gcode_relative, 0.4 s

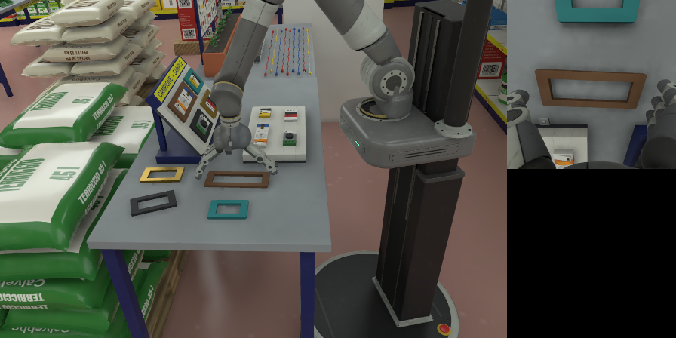R 487 -81 30, 0 0 -100, 96 -29 0, 152, tips 0 -116 159, 30 114 163, 0 114 162, -30 115 163. Base. Camera 567 1040 773, -10 -83 -55, -98 16 -7

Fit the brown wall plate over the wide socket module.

G91 G1 X0.2 Y1.1 Z-19.4
M100 (thumb) 0.0 2.7 3.1
M100 (index) 0.0 -5.6 3.9
M100 (middle) 0.0 -5.1 4.1
M100 (ring) 0.0 -3.4 1.9
